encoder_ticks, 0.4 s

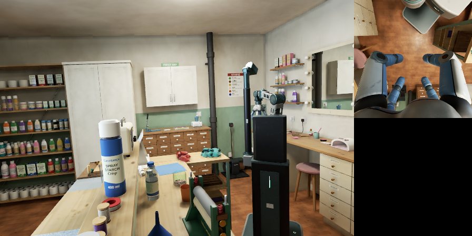R joints 6 -43 -19 106 -4 93 -42, 409 126 288, 0 0 -100, 12 99 0, 72, tips 0 -45 157, 46 0 157, 0 45 158, -45 0 158. Torso joints 587. Base. Camera -1739 -91 564, 88 47 -10, 46 -89 -6
2118,1555,1834,3251,2008,3107,1565,72,0,-45,157,46,0,157,0,45,158,-45,0,158,587,0,0,2048

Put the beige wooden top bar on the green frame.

2115,1554,1835,3250,2009,3107,1567,71,0,-45,157,46,0,157,0,45,158,-45,0,158,587,64,3,2120
